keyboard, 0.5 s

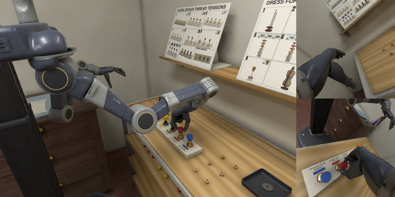R 109 504 764, 0 100 0, -88 0 48, 12, tips 15 27 124, 15 65 125, 7 44 73, -10 40 65, -21 39 59. L -231 388 1187, 45 87 21, -78 50 -37, 96, tips 15 12 123, 21 -106 124, 4 -106 125, -13 -107 122, -28 -104 102. Base. Camera 589, -3 41 91, 100 8 0

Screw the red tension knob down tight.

R> e36 x12 thumb 1 5 -2 index 1 -4 -1 middle 0 0 -4 ring 0 0 -4 little 1 1 -2
